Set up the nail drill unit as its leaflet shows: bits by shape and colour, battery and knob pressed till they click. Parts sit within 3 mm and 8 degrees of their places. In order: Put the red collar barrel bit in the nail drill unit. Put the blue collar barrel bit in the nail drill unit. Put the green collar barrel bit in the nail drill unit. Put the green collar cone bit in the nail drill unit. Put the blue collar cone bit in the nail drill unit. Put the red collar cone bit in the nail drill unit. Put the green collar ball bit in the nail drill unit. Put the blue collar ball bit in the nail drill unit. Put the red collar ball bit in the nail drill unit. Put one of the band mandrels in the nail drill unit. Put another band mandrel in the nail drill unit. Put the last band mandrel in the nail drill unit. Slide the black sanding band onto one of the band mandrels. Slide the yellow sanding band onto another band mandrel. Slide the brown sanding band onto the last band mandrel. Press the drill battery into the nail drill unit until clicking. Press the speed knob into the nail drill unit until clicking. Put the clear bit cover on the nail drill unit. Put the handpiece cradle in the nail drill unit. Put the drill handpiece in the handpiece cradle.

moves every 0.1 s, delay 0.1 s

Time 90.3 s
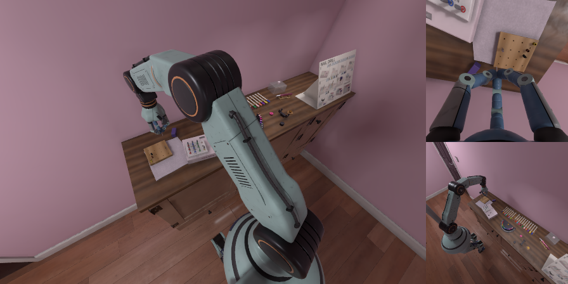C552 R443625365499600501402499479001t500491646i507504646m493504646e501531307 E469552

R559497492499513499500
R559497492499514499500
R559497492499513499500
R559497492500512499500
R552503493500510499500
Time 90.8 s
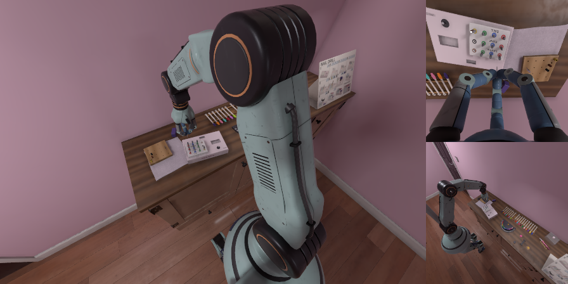C552 R475624361499600500400499504001t500491646i507504646m493504646e519518299 E469552

R539514494499507499500
R524521497499504499500
R510522499
R502517500
hold
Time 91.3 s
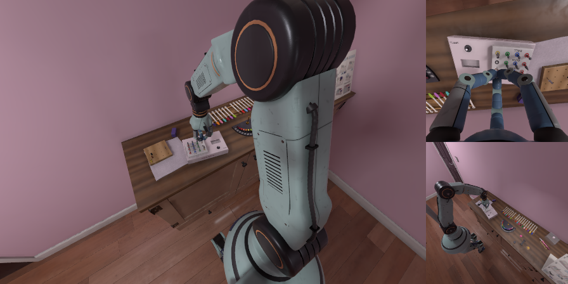C552 R487633360500600500401500511001t500491646i507504646m493504646e522518299 E469552

hold
hold
R500501500
R500504500
R500506500
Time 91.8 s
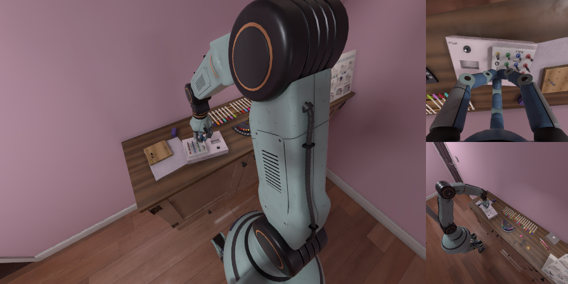C552 R487634360500600500401500511001t500491646i507504646m493504646e522518300 E469552

R500506500
R500506500
R500505500
R500505500
R500505500
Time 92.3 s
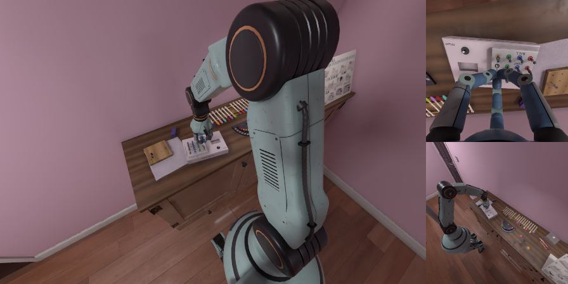C552 R487637360500600500401500511001t500491646i507504646m493504646e521519301 E469552

R500505500
R500505500
R500505500
R499505500
R499505500
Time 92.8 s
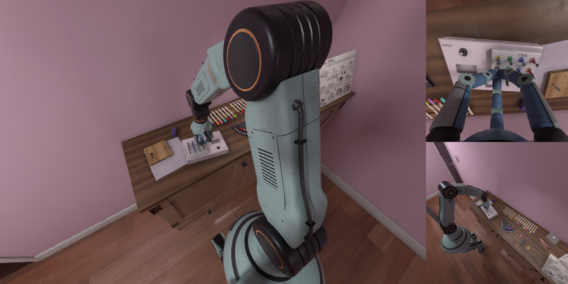C552 R487639360500600500401500511001t500491646i507504646m493504646e520520303 E469552

R500504500
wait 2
R500500500i491495495m509495495
Rt500503499i496497498m504497498
Rt500499500i501500500m499500500
Rt500498500i502501500m498501500
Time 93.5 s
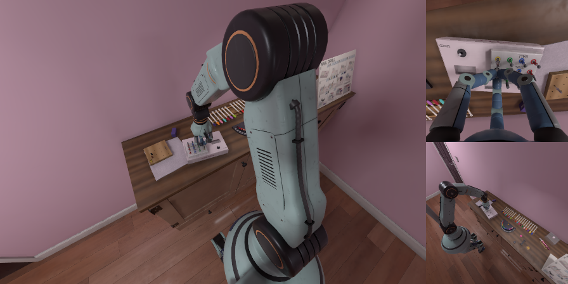C552 R487640360500600500401500511001t500491646i507504646m493504646e520520303 E469552

Rt500497500i503502500m497502500
hold
hold
Rt500499500i502501500m499501500
Rt500499500m499501500
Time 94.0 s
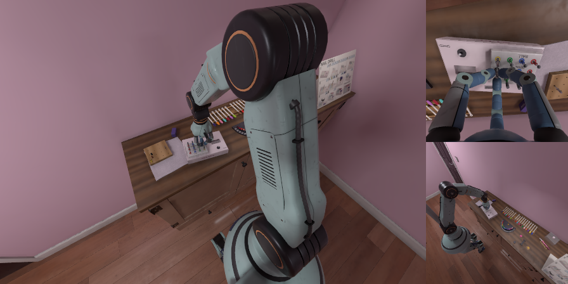C552 R487641360500600500401500511008t500488646i511506646m489506646e520520303 E469552

R500494500t500499500i501501500m499501500
R500484500t500499500
R492477500500503500500
R479475500500506500500
R464483501500510500500
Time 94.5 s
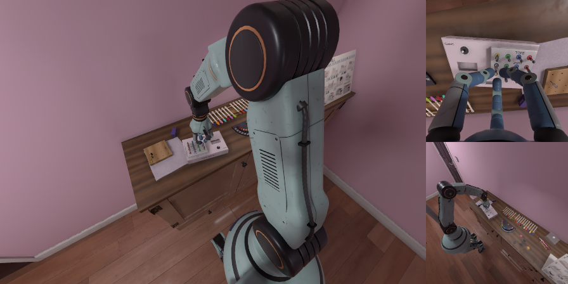C552 R484633360500600500401500514011t500486646i512507646m489507646e520518300 E469552

R451495501500514500500
R443502501500516500500
R442504501500517500500
R443504500500518501500
R443505500500517501500
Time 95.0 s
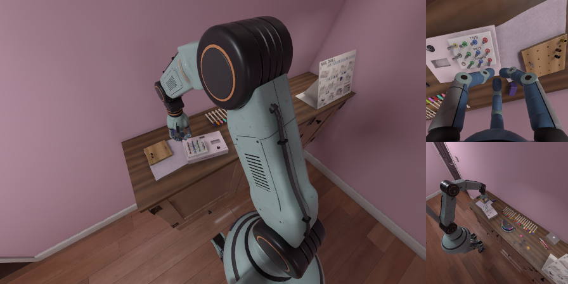C552 R457631360501600500408501540011t500486646i512507646m488507646e506527305 E469552

R452511501500514501500
R464521501500511501500
R480525501501507501500
R493523500501503501500
R499515500500501501500
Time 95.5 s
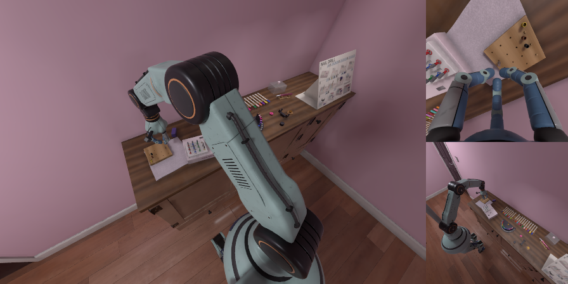C552 R437640360501600500419501559011t500486646i512507646m488507646e495537309 E469552

hold
hold
hold
R501501500
R500507500
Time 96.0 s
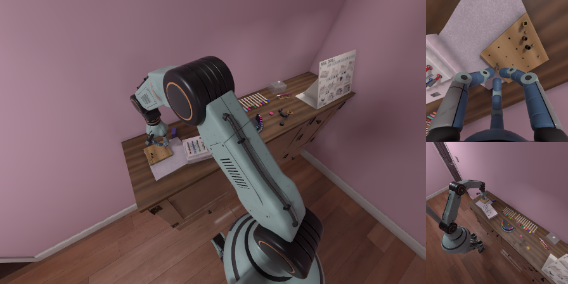C552 R437643360500600500419500559011t500486646i512507646m488507646e494538310 E469552

R500513500
R500515500
R500514500
R500508500
hold
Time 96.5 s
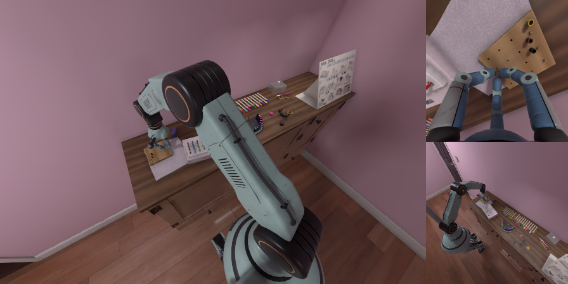C552 R437649360500600500419500559011t500486646i512507646m488507646e493541311 E469552

hold
Rt500504500i496498500m503498500
hold
Rt500504500m503498500
Rt500504500i496498500m504498500
Rt500504500i496498500m504498500
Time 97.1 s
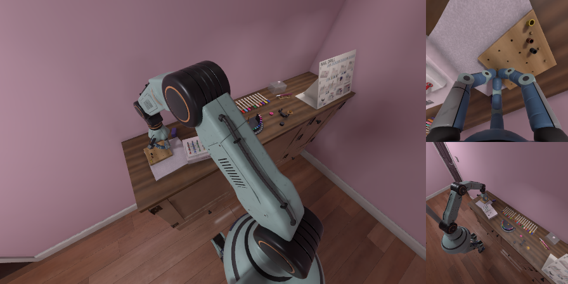C552 R437649360500600500419500559004t500490646i509505646m491505646e493541311 E469552

Rt500501499i499499499m501499499
Rt500503497i495497496m505497496
Rt500507495i491494493m509494493
R500499500t500508496i489494494m510494494
R500492500i490495494
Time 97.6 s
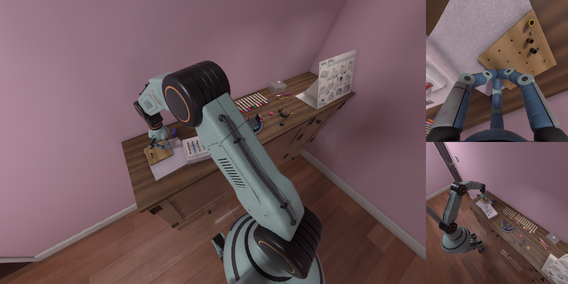C552 R437649360500600500419500559001t500491646i507504646m492504645e493540311 E469552

R500482500500501500500
R500470500500503500500
R502461500500508500500
R510456501500517500500
R521458503500526500500
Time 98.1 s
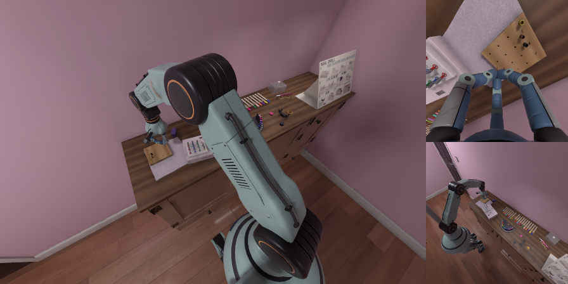C552 R437637360500600500423500563001t500492646i507504646m492504646e496536308 E469552

R537472504500533500500
R549489505500536500500
R555496506499537500500
R555497506499537500500
R556496506500536499500
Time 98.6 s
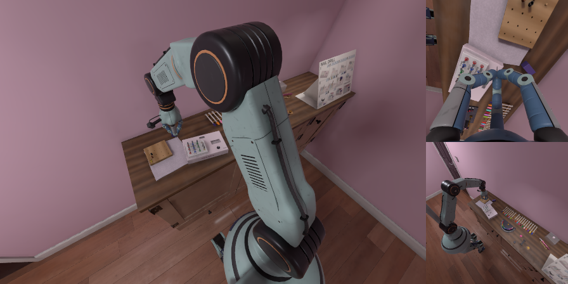C552 R461624362499600500479500598001t500492646i507504646m492504646e513522302 E469552

R555498505500533499500
R545508504500525499500
R532519503500517499500
R516522502500509499500
R504519501500503500500
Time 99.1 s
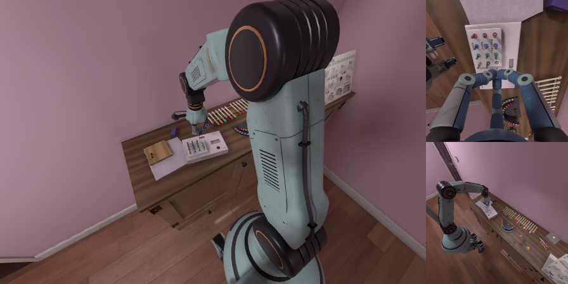C552 R484628365500600500525500597001t500492646i507504646m492504646e521519301 E469552

R500511500
R500504500
hold
hold
hold
R500502500
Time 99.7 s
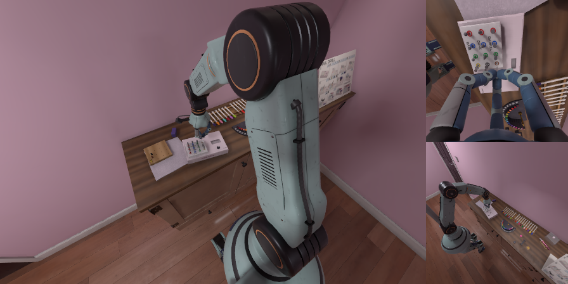C552 R485633365500600500528500596001t500492646i507504646m492504646e520520303 E469552

R500505499
R500506499i491494494
R500506500
R500505500
R500505500
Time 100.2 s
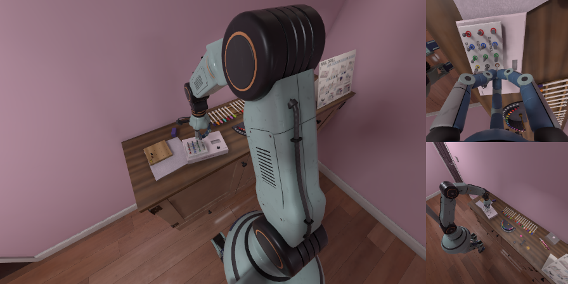C552 R485636365500600500528500596001t500492646i507504646m492504646e520521304 E469552

R500505500
R500506500
R500506500
R500505500
R500505500
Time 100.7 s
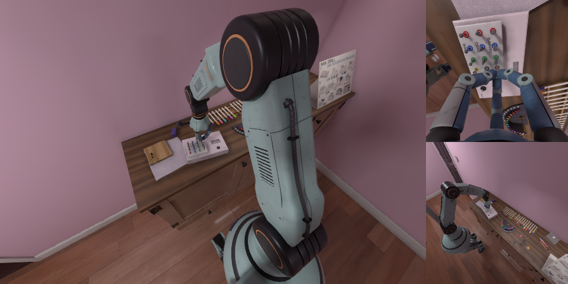C552 R485639365500600500528500596001t500492646i507504646m492504646e519522306 E469552

R500505500
R500504500
R500502500
R500501500
hold
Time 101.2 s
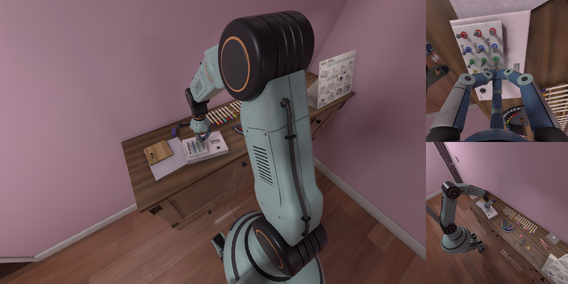C552 R485640365500600500528500596001t500492646i507504646m492504646e518523307 E469552

hold
Rt500505497i494496496m506496496
Rt500502499i498499499m502499499
Rt500499500i501501500m499501500
Rt500497500i503502500m497502500
Rt500496500i503502500m497502500
hold
Rt500497500i502501500m498501500
Ri502501500
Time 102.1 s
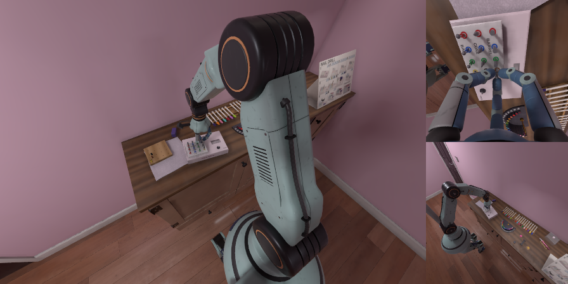C552 R485640365500600500528500596008t500488646i510506646m489506646e518523307 E469552

R500498500m498501501
R500488500t500499501i502501501
R496479499
R483475496500502500500
R468478493500503500500
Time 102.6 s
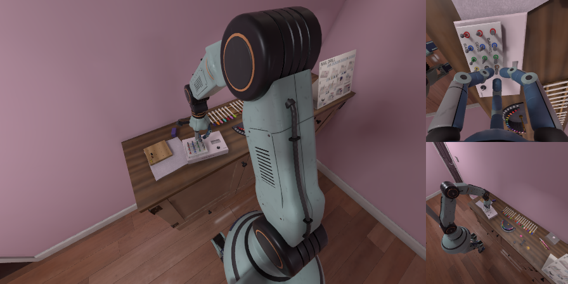C552 R483634365500600500528500596013t500485647i513507647m487508647e519520303 E469552

R454489491500505500500
R444499489499506500500
R440503488499507500500
R441503488500507500500
R440503487500507501500
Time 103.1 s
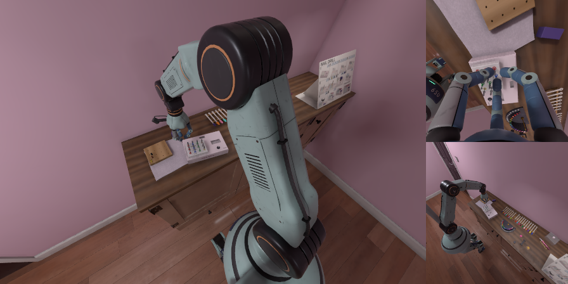C552 R456631359501600500538500592013t500485647i513507647m487508647e506526304 E469552

R440504487500507501500
R441504488500507501500
R444507489500506501500
R457518491500505501500
R473527494500504501500
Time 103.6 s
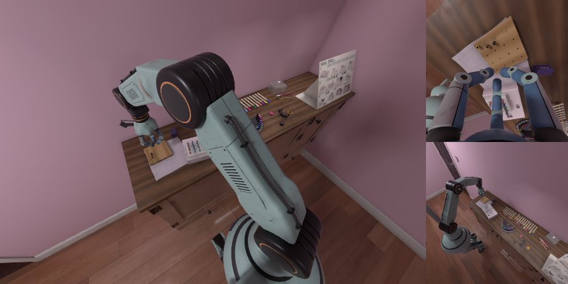C552 R428633352501600500548500587013t500485647i513507647m487508647e492536305 E469552

R487527498
R496521500
R500512501
R501504500
hold
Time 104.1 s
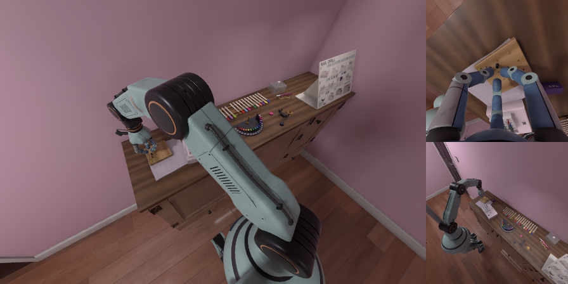C552 R420644351500600500552500586013t500485647i513507647m487508647e485544307 E469552

hold
R499506501
R498512501
R499514500
R500514500
